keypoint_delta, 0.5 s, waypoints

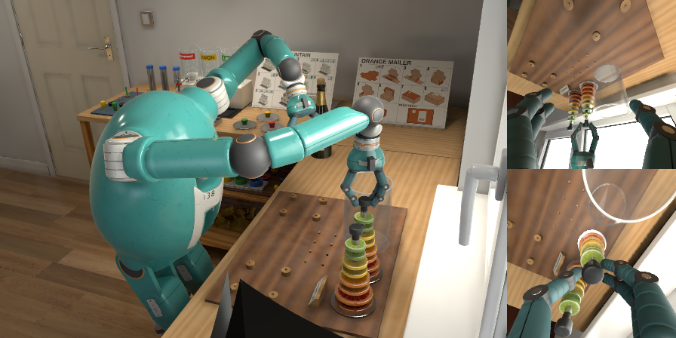R 239 644 1098, 0 100 0, 99 0 14, 25, tips 0 -21 146, 12 21 147, -12 21 147. L 137 607 1381, 22 82 -52, 92 0 38, 112, tips 0 65 146, 12 -64 147, -12 -63 147. Base. Camera 880, -3 44 90, 100 6 0

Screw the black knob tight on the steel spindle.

R501500500515500500481500499t500508497i500494498m500495498 L500500500505500501496500498i500500500m500500500 B500500500
